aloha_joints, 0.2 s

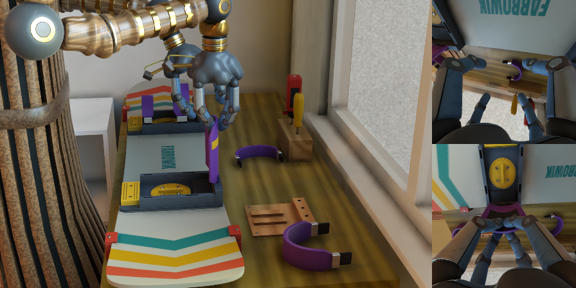R joints -57 -27 30 120 13 -97 -11, 366 -186 232, 0 0 -100, 74 68 0, 9, tips 0 -14 179, 14 -2 176, -3 15 179, -17 2 179. L joints -11 -35 -8 117 2 -55 -27, 362 81 189, 41 -23 -88, -63 63 -46, 110, tips 0 66 179, 64 0 179, 0 -64 179, -63 0 179. Torso joints 675. Base. Camera 233 -1559 743, 9 92 -38, 99 -10 -1
[-0.198, -0.604, -0.139, 2.042, 0.030, -0.960, -0.473, 0.56, 0.000, 0.066, 0.179, 0.064, 0.000, 0.179, 0.000, -0.064, 0.179, -0.063, 0.000, 0.179, -0.988, -0.463, 0.516, 2.100, 0.219, -1.685, -0.197, 0.05, 0.000, -0.014, 0.179, 0.014, -0.002, 0.176, -0.003, 0.015, 0.179, -0.017, 0.002, 0.179, 0.675, 0.000, 0.000, 0.000]

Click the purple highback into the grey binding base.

[-0.198, -0.604, -0.139, 2.042, 0.030, -0.960, -0.473, 0.51, 0.000, 0.062, 0.179, 0.060, 0.000, 0.178, 0.000, -0.060, 0.179, -0.060, 0.000, 0.178, -0.988, -0.463, 0.517, 2.098, 0.220, -1.684, -0.199, 0.07, 0.000, -0.018, 0.178, 0.018, -0.002, 0.176, -0.002, 0.019, 0.178, -0.020, 0.001, 0.178, 0.675, 0.000, 0.000, 0.000]
